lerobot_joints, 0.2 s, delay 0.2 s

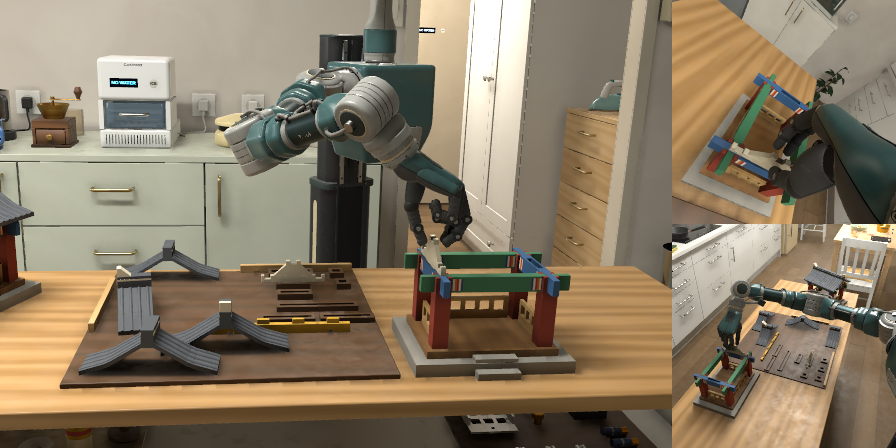R joints 74 49 -52 63 101 -85 -52, 631 -287 185, -1 5 -100, 45 89 4, 20, tips 15 29 124, 24 65 126, 6 64 125, -10 40 65, -22 41 58. Torso joints 640. Base. Camera 1472 -980 480, -82 51 -25, 52 85 3
{"j1.pos": 74.0, "j2.pos": 49.3, "j3.pos": -52.0, "j4.pos": 63.4, "j5.pos": 100.8, "j6.pos": -85.1, "j7.pos": -52.0, "grip.pos": 21, "thumb_x.pos": 15.2, "thumb_y.pos": 29.4, "thumb_z.pos": 124.3, "index_x.pos": 23.7, "index_y.pos": 64.7, "index_z.pos": 125.6, "middle_x.pos": 6.0, "middle_y.pos": 64.4, "middle_z.pos": 125.0, "ring_x.pos": -9.7, "ring_y.pos": 40.2, "ring_z.pos": 65.2, "little_x.pos": -21.8, "little_y.pos": 40.5, "little_z.pos": 57.5, "t1.pos": 640.3, "forward.pos": 0.0, "left.pos": 0.0, "turn_left.pos": 0.0}

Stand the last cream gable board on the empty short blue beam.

{"j1.pos": 79.4, "j2.pos": 47.0, "j3.pos": -53.5, "j4.pos": 62.0, "j5.pos": 103.3, "j6.pos": -93.0, "j7.pos": -57.5, "grip.pos": 21, "thumb_x.pos": 15.4, "thumb_y.pos": 29.5, "thumb_z.pos": 124.3, "index_x.pos": 23.7, "index_y.pos": 65.3, "index_z.pos": 124.9, "middle_x.pos": 6.0, "middle_y.pos": 63.8, "middle_z.pos": 125.0, "ring_x.pos": -9.8, "ring_y.pos": 40.0, "ring_z.pos": 65.8, "little_x.pos": -20.9, "little_y.pos": 39.3, "little_z.pos": 60.0, "t1.pos": 640.6, "forward.pos": 0.1, "left.pos": 0.0, "turn_left.pos": 0.0}
